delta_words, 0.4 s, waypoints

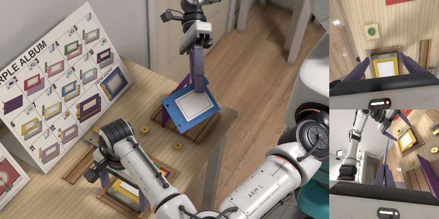R 90 894 801, 4 44 -90, -30 86 40, 5. L -102 1051 576, 0 100 0, -83 0 55, 114. Base. Camera 1915, 0 77 63, 100 0 0

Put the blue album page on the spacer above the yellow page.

R left 24 up 3 near 10 tipnear 12 cw 4 tipright 8 close 5 L right 12 up 67 away 41 cw 9 B500500500
